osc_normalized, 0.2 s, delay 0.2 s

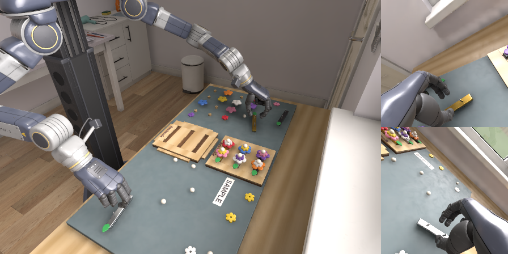R 408 -358 71, 0 0 -100, 99 10 0, 25, tips 15 27 124, 24 67 125, 6 67 125, -10 40 66, -21 39 59. L 624 202 73, 0 0 -100, -96 -28 0, 27, tips 15 -26 124, 24 -68 125, 7 -68 125, -10 -40 66, -21 -39 60. Base. Camera 798 -617 614, -40 69 -60, 88 48 -3

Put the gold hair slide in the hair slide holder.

[0.000, 0.000, 0.000, 0.000, 0.000, 0.000, 0.43, 0.000, 0.000, 0.000, 0.000, 0.000, 0.000, 0.000, 0.000, 0.000, 0.000, 0.000, 0.000, 0.000, 0.000, 0.000, 0.002, 0.003, 0.001, 0.000, 0.000, 0.000, 0.44, 0.000, 0.000, 0.000, 0.000, 0.000, 0.000, 0.000, 0.000, 0.000, 0.000, 0.000, 0.000, 0.000, 0.000, 0.000, 0.000, 0.000, 0.000]
